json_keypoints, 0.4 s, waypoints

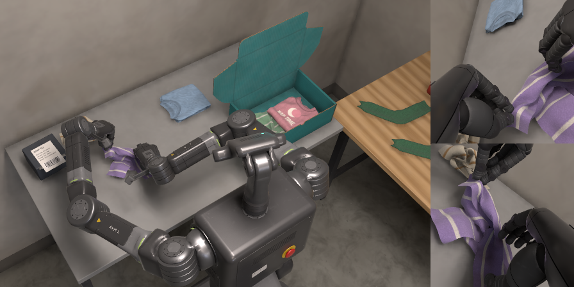R 528 67 40, 29 -4 -96, 95 -13 29, 55, tips 15 12 124, 21 82 125, 4 81 125, -12 82 122, -28 84 109. L 638 140 81, 0 0 -100, -44 90 0, 0, tips 16 -36 125, 22 -49 125, 4 -48 126, -13 -47 121, -27 -49 109. Base. Camera -447 487 1560, 48 -36 -80, -57 -82 3
{"right": {"points": [493.7, 71.1, 154.5, 493.0, 71.5, 28.9, 563.6, 61.9, 50.5], "thumb": [15.1, 11.9, 124.1], "index": [21.0, 81.7, 125.2], "middle": [4.0, 81.2, 125.3], "ring": [-12.4, 81.9, 121.7], "little": [-27.7, 84.4, 109.2]}, "left": {"points": [638.4, 139.5, 201.0, 633.6, 148.5, 81.1, 642.4, 130.6, 81.0], "thumb": [15.5, -36.3, 124.8], "index": [21.6, -49.3, 125.3], "middle": [4.3, -48.2, 126.3], "ring": [-12.8, -47.1, 121.2], "little": [-27.4, -48.7, 109.0]}, "base": [0.0, 0.0, 0.000]}

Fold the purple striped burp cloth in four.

{"right": {"points": [493.6, 70.7, 136.9, 492.8, 71.3, 11.2, 563.7, 61.7, 32.9], "thumb": [15.3, 12.0, 124.2], "index": [21.6, 82.1, 126.0], "middle": [3.9, 81.3, 125.3], "ring": [-12.5, 81.7, 121.9]}, "left": {"points": [638.4, 139.4, 200.9, 633.6, 148.4, 80.9, 642.4, 130.5, 80.9], "thumb": [22.0, -83.0, 96.2], "index": [17.2, -22.7, 110.1], "middle": [5.3, -33.6, 117.4], "ring": [-12.8, -46.9, 121.1], "little": [-27.3, -48.7, 109.0]}, "base": [0.0, 0.1, 0.000]}
